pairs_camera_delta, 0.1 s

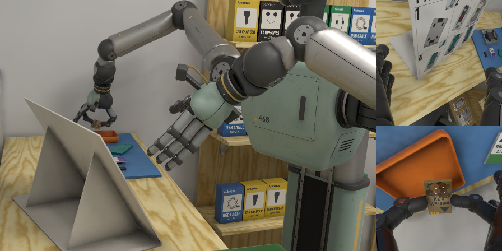R -343 -5 1760, -22 83 52, -97 -24 -3, 27, tips 0 -24 129, 23 79 145, 0 21 130, -23 78 145. L -35 11 910, -71 49 51, 13 -62 77, 126, tips 0 76 145, 23 -74 147, 0 -74 147, -23 -74 147. Base. Camera 493, 5 -97 -23

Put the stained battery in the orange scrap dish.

R: position x=+1 y=+16 z=-2 grip=-14 thumb thumb_x=+0 thumb_y=+7 thumb_z=-3 index index_x=+0 index_y=+0 index_z=+0 middle middle_x=+0 middle_y=-11 middle_z=-5 | L: position x=+0 y=+0 z=+0 | base forward=+0 left=+0 turn_left=+0.0
